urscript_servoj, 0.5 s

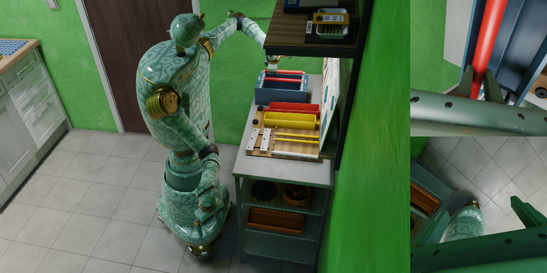R joints 37 -11 67 109 94 139 82, 321 -472 -3, 0 0 -100, -50 -86 0, 110. L joints 114 74 -116 120 112 -125 93, 392 460 181, -2 49 -87, 7 -87 -49, 20. Torso joints 323. Base. Camera 712 -1288 1255, -31 69 -65, 94 33 -10
servoj([0.6485, -0.1996, 1.1641, 1.9036, 1.6326, 2.4270, 1.4371]) # right
rq_move(0) # right
servoj([1.9818, 1.3001, -2.0287, 2.0932, 1.9602, -2.1833, 1.6245]) # left
rq_move(209) # left
set_torso([0.323])
set_base([0.000, 0.000, 0.0000])

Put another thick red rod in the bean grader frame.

servoj([1.9117, 1.3277, -2.0467, 2.0840, 1.8321, -2.1369, 1.5885]) # left
rq_move(232) # left
set_base([0.000, 0.000, 0.0001])
